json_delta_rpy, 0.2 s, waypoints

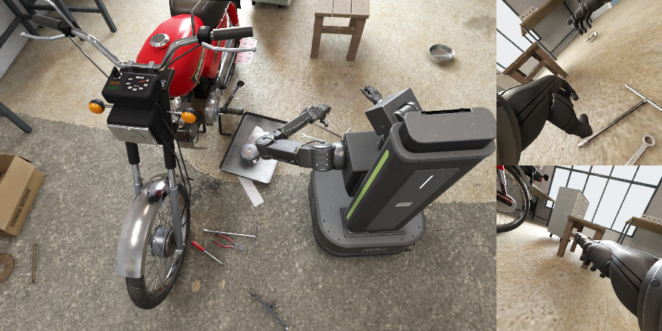R 574 -115 205, 48 42 -77, 86 -5 51, 0, tips 54 81 67, 20 68 88, 4 71 94, -11 65 89, -27 57 77. L 509 88 154, 14 -18 -97, -76 61 -23, 18, tips 14 -18 91, 14 -61 92, 5 -36 63, -8 -33 55, -18 -33 50. Base. Camera -515 434 1551, 47 5 -88, -3 -100 -7

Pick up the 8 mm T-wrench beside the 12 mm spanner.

{"right": {"position": {"x": 11.4, "y": 9.7, "z": 13.8}, "rotation": {"roll": 0.8, "pitch": -11.0, "yaw": 4.5}, "thumb": {"thumb_x": 0.0, "thumb_y": 0.0, "thumb_z": 0.8}, "index": {"index_x": 0.0, "index_y": -0.1, "index_z": 0.0}, "middle": {"middle_x": 0.0, "middle_y": 0.7, "middle_z": 0.9}, "ring": {"ring_x": 0.0, "ring_y": -0.1, "ring_z": 0.0}, "little": {"little_x": 0.0, "little_y": -0.1, "little_z": 0.0}}, "left": {"position": {"x": -1.6, "y": -12.4, "z": -23.8}, "rotation": {"roll": 0.9, "pitch": 0.4, "yaw": 0.2}, "grip": 0.18, "thumb": {"thumb_x": 0.2, "thumb_y": -1.5, "thumb_z": -0.3}, "index": {"index_x": 0.4, "index_y": 4.1, "index_z": 0.1}, "middle": {"middle_x": 0.2, "middle_y": -0.7, "middle_z": 0.6}, "ring": {"ring_x": 0.0, "ring_y": -0.1, "ring_z": 0.2}, "little": {"little_x": -0.2, "little_y": -0.3, "little_z": -0.2}}, "base": {"forward": 0.0, "left": -0.1, "turn_left": 0.0}}
